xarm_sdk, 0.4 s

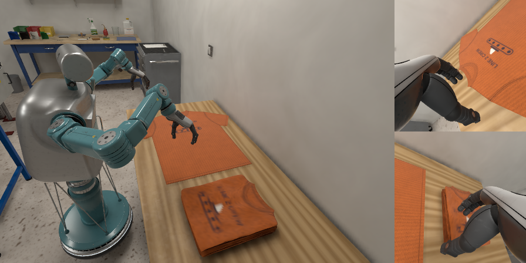R 536 -309 1053, 1 0 -100, 81 -59 1, 73, tips 15 3 124, 21 90 126, 4 91 125. L 420 295 1059, 0 0 -100, -100 0 0, 73, tips 15 -3 124, 21 -90 126, 4 -91 125. Base. Camera 327 -970 1566, 31 76 -56, 94 -34 6
right.set_servo_cartesian([536.1, -308.7, 1052.7, 179.6, -0.3, 53.8])
right.set_gripper_position(648)
right.move_thumb(15.2, 2.6, 124.5)
right.move_index(21.1, 90.4, 125.6)
right.move_middle(4.1, 91.2, 125.3)
left.set_servo_cartesian([419.7, 294.6, 1059.3, 179.8, 0.0, -90.0])
left.set_gripper_position(647)
left.move_thumb(15.4, -2.5, 124.5)
left.move_index(21.0, -89.9, 125.6)
left.move_middle(4.2, -91.1, 125.3)
base.move(0.0, 0.0, 0.0)

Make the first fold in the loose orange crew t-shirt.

right.set_servo_cartesian([544.1, -307.1, 1006.5, 179.7, -0.2, 64.0])
right.set_gripper_position(563)
right.move_thumb(15.3, 8.4, 124.4)
right.move_index(21.1, 85.9, 125.6)
right.move_middle(4.1, 86.5, 125.3)
left.set_servo_cartesian([471.8, 301.2, 1017.7, 180.0, 0.0, -90.0])
left.set_gripper_position(556)
left.move_thumb(15.4, -7.9, 124.5)
left.move_index(21.1, -85.2, 125.2)
left.move_middle(4.2, -86.5, 125.3)
base.move(0.0, 0.1, 0.0)
